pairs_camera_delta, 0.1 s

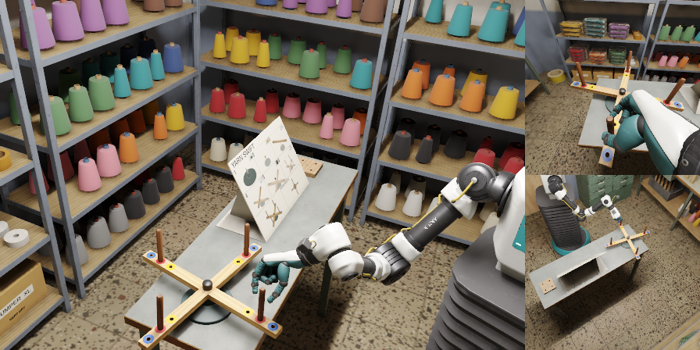R 2 295 1207, -39 92 5, -79 -36 50, 18, tips 15 24 124, 15 70 125, 6 44 74, -10 40 66, -22 39 59. Base. Camera 1044, 6 -85 -52

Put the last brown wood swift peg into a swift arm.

position x=+0 y=+0 z=+0 grip=-4 thumb thumb_x=+0 thumb_y=+4 thumb_z=+0 index index_x=+0 index_y=-3 index_z=+0 middle middle_x=+0 middle_y=+0 middle_z=+0 ring ring_x=+0 ring_y=+0 ring_z=+0 little little_x=+0 little_y=+0 little_z=+0 | base forward=+0 left=+0 turn_left=+0.0
